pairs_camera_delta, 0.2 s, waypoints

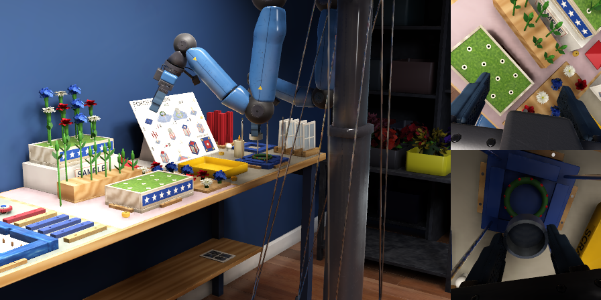R 128 -75 2553, 1 98 20, -20 20 -96, 56. L -234 -154 2048, -46 85 26, -4 -31 95, 94. Base. Camera 1425, 0 -98 -21

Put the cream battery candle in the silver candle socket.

R: position x=+26 y=+40 z=-4 rotation rx=+0.4 ry=+21.0 rz=+5.3 grip=-9 | L: position x=-2 y=+0 z=+1 rotation rx=-0.4 ry=-0.1 rz=-0.1 | base forward=+0 left=+0 turn_left=+0.0
